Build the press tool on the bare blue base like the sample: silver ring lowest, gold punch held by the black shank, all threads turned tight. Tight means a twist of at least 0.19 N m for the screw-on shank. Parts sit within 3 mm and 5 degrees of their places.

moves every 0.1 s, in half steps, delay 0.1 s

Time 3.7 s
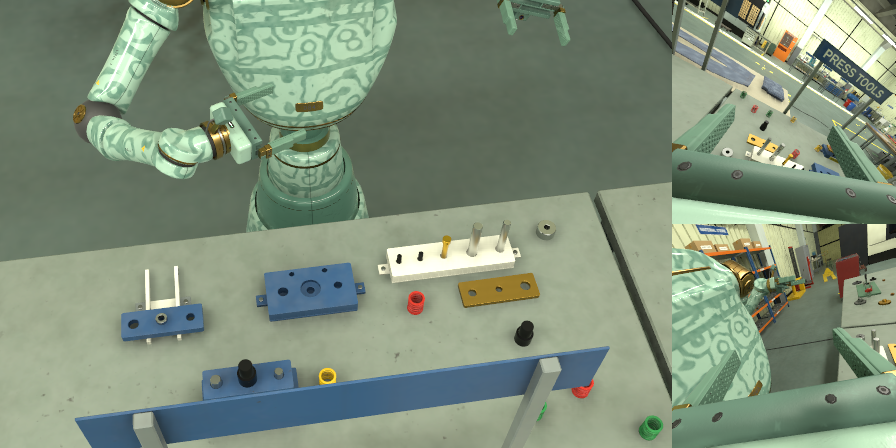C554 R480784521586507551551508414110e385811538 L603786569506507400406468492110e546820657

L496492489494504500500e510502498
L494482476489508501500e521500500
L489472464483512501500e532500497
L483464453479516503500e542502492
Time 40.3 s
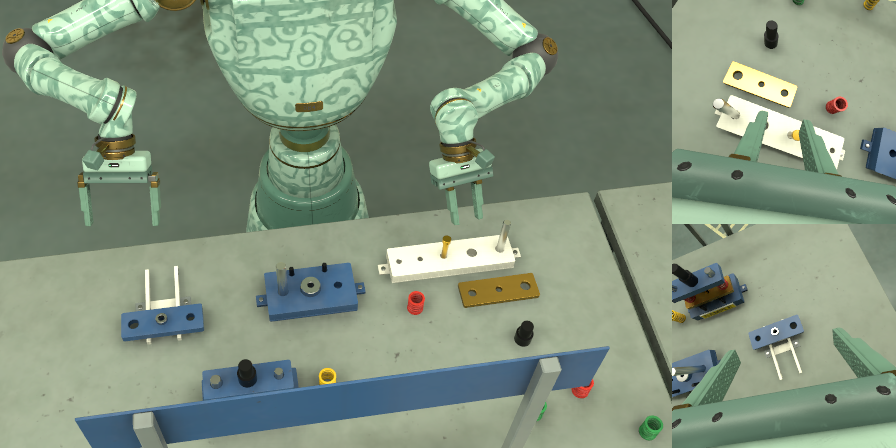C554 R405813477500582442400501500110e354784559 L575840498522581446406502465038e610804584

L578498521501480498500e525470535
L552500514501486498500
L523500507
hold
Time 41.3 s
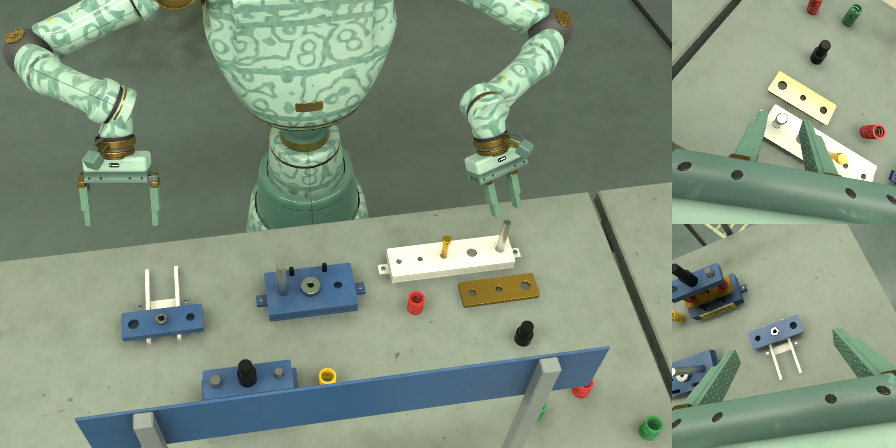C554 R405813477500582442400501500110e354784559 L589839502529581450412502452038e613800589

hold
L508520488
L513540477
L510548480
L505548491
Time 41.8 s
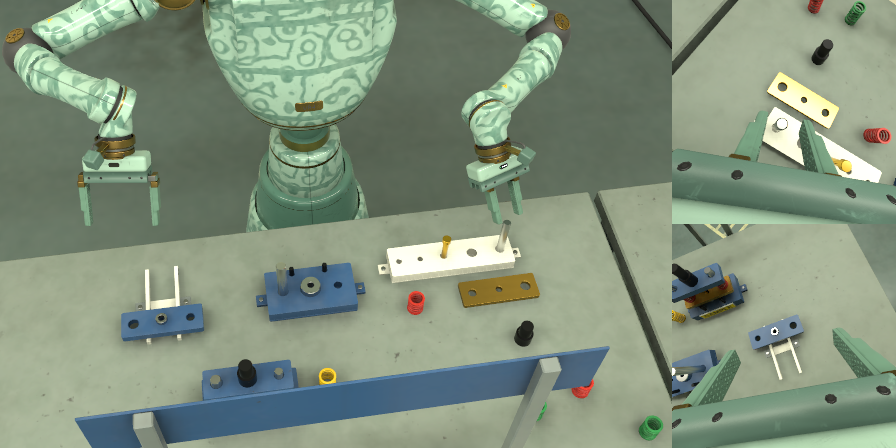C554 R405813477500582442400501500110e354784559 L591845499529582450412502453038e611803589

L501548498
L500548503
L500548503
L500542500
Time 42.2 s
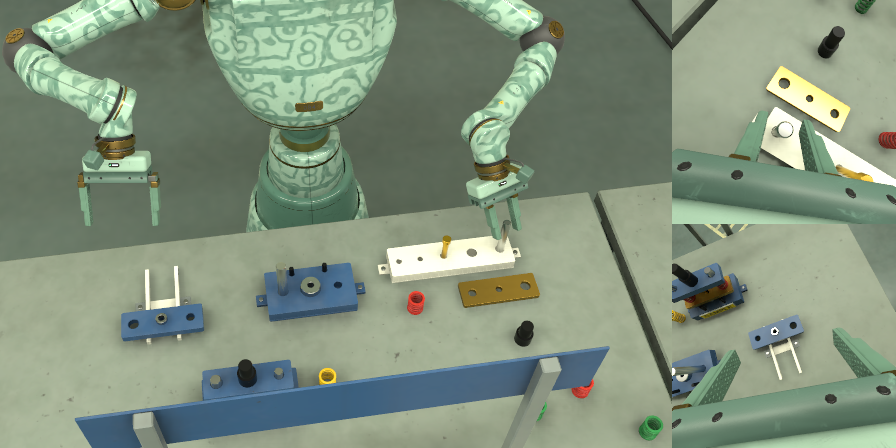C554 R405813477500582442400501500110e354784559 L592857499529581450412502453038e609807590

L500526500
L499508502
hold
L500498500500500500462
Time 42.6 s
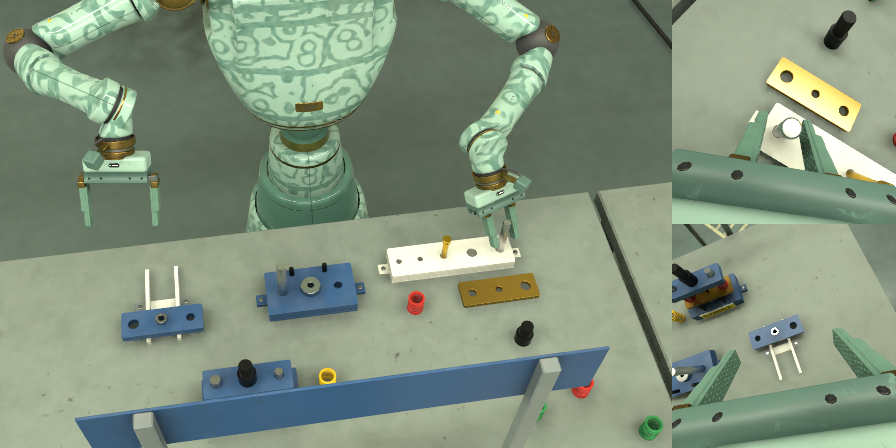C554 R405813477500582442400501500110e354784559 L592861499529581450412502453038e609808590

hold
hold
hold
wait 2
L500474500
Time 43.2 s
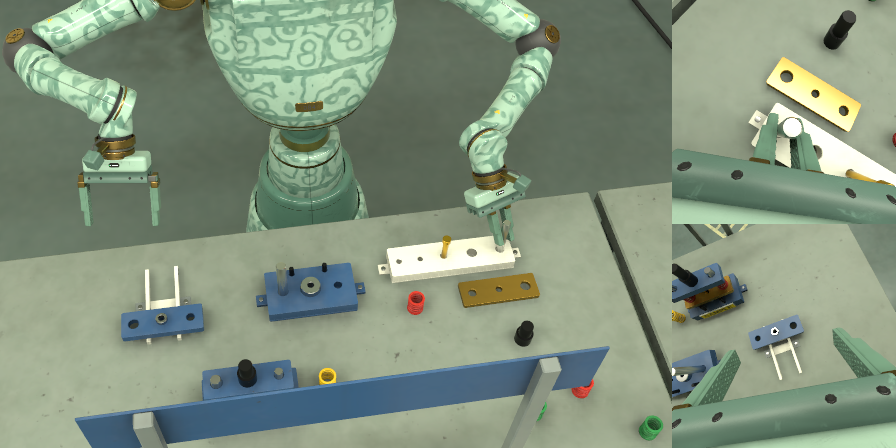C554 R405813477500582442400501500110e354784559 L592860499529581450412503453015e609808590

L500448500
L494430500500506500500
L486420498500514500500
L467412492500520500500
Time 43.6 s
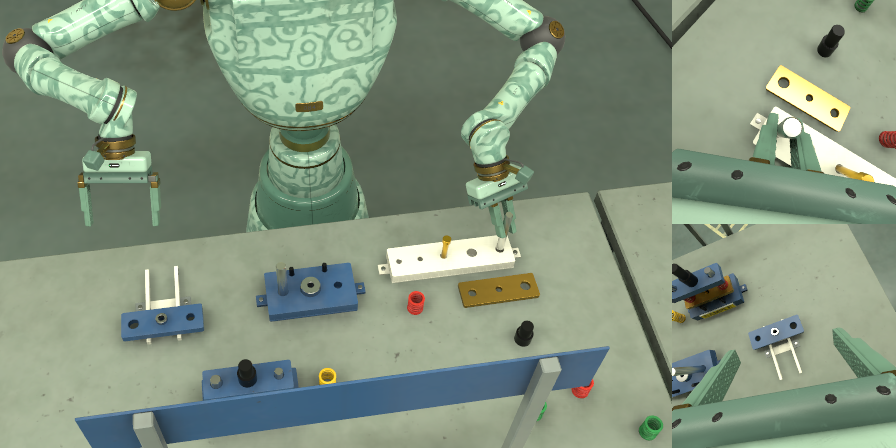C554 R405813477500582442400501500110e354784559 L591849499527582449410502455015e612802589

L447416485500524500500
L426434481500526500500e483510459
L411452477500526500500
L399470475500526500500
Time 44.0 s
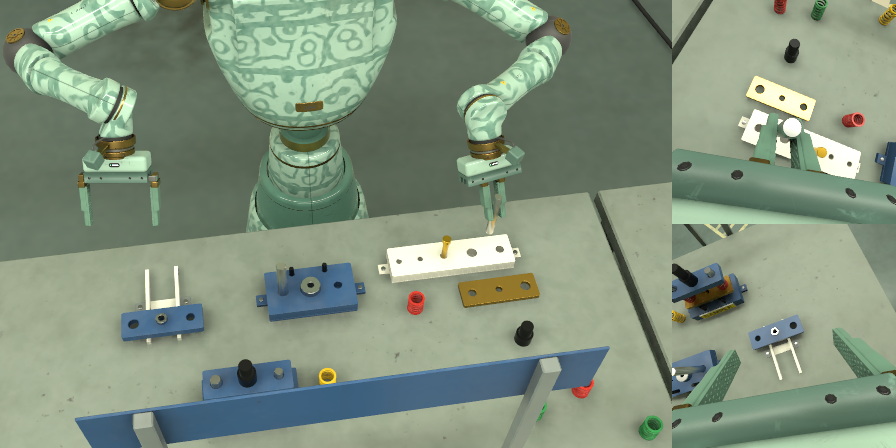C554 R405813477500582442400501501110e355784559 L578834495518582446404502472015e609803580

L394482476499526502500
L394494476499526502500
L396504475500526500500e443532447
L396510475500526500500e439532451
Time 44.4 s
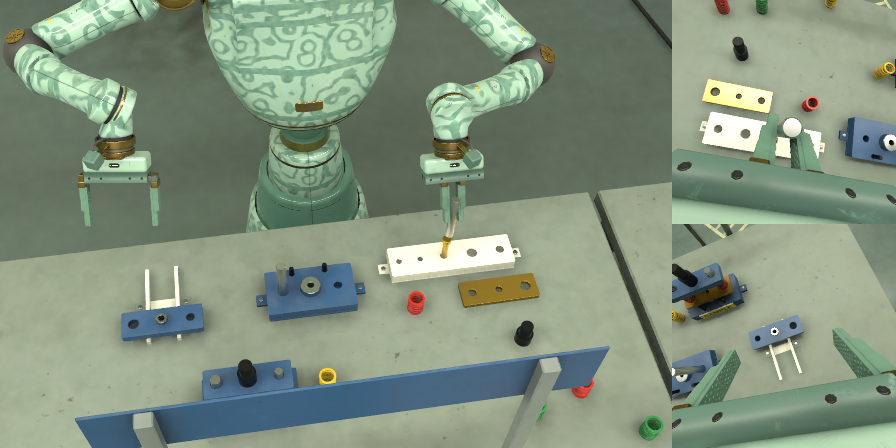C554 R405813477500582442400501501110e355784559 L555831489507582443400502491015e598809566

L395514477499526502500
L397520478499526502500
L399524478499526502500
L399530478499526502500
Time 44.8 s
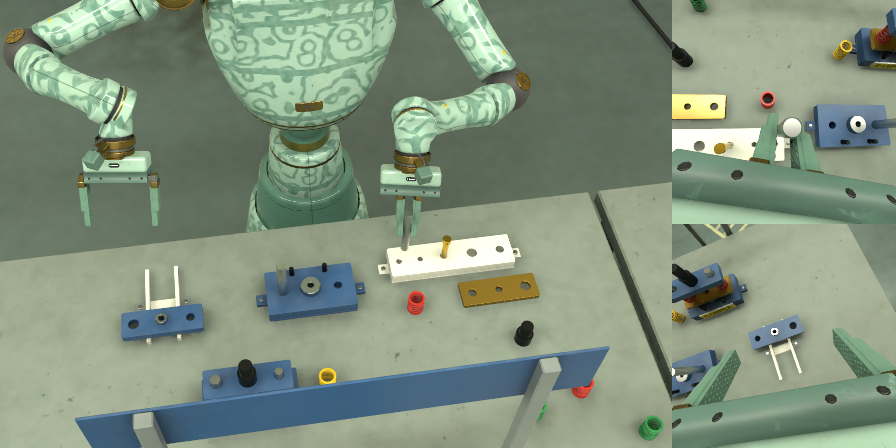C554 R405813477500582442400501501110e355784559 L533836483496582444401502510015e585814557

L401534479499526502500
L404538479500526500500e437518474
L412544482500524500500
L438548488499518502500
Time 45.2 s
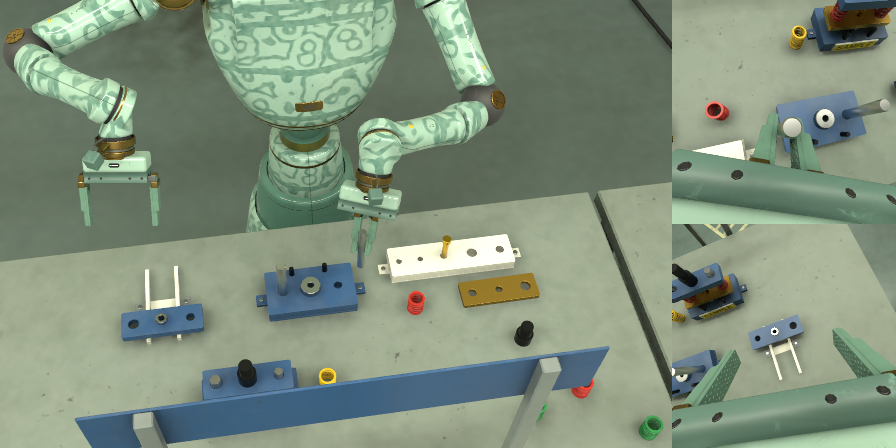C554 R405813477500582442400501501110e354784558 L511844477485583446405502530015e571817551

L468546494499510502500
L489530501
L500510503500502500500
hold
